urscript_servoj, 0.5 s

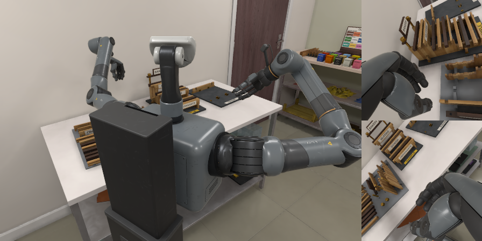R joints 62 63 -31 99 -63 82 -117, 450 -37 360, -57 66 -50, 80 29 -52, 30, tips 17 24 124, 26 70 125, 6 70 125, -15 70 121. L joints 30 80 20 60 71 -98 -17, 461 703 289, -8 -9 -99, -99 -10 9, 20, tips 17 -28 123, 25 -65 125, 6 -65 125, -14 -66 121. Torso joints 580. Base. Camera -432 -371 728, 71 51 -48, 57 -82 -3
servoj([1.0829, 1.1058, -0.5489, 1.7317, -1.1010, 1.4291, -2.0485]) # right
rq_move(177) # right
set_thumb([0.017, 0.024, 0.124]) # right
set_index([0.026, 0.070, 0.125]) # right
set_middle([0.006, 0.070, 0.125]) # right
set_ring([-0.015, 0.070, 0.121]) # right
servoj([0.5193, 1.4000, 0.3563, 1.0527, 1.2411, -1.7186, -0.3051]) # left
rq_move(201) # left
set_thumb([0.017, -0.028, 0.123]) # left
set_index([0.025, -0.065, 0.125]) # left
set_middle([0.006, -0.065, 0.125]) # left
set_ring([-0.014, -0.066, 0.121]) # left
set_torso([0.580])
set_base([0.000, 0.000, 0.0000])

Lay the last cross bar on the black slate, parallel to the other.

servoj([1.0845, 1.1041, -0.5507, 1.7296, -1.1018, 1.4295, -2.0484]) # right
rq_move(176) # right
set_thumb([0.016, 0.024, 0.123]) # right
set_index([0.025, 0.070, 0.125]) # right
servoj([0.4452, 1.3583, 0.4114, 1.1044, 1.2540, -1.7154, -0.3422]) # left
rq_move(200) # left
set_ring([-0.015, -0.066, 0.121]) # left
set_base([0.000, 0.000, 0.0006])
